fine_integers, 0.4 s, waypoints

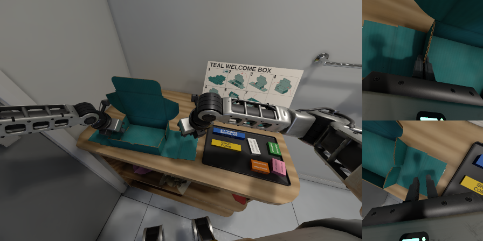R 422 -84 98, 34 17 -92, 25 -96 -9, 17. L 539 226 31, 40 -15 -91, -34 -94 1, 3. Base. Head -8 46. Camera 120 -12 492, 69 -10 -72, -14 -99 0
42171,-8379,9799,-29368,-3485,-5486,1736,53912,22595,3129,29437,-5066,6504,266,0,0,0,-1440,7991

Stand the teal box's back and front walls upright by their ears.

40323,-13492,7796,-28049,4753,-7823,0,53861,23109,3124,28800,-4935,6089,0,-1,-1,1,-1460,7964
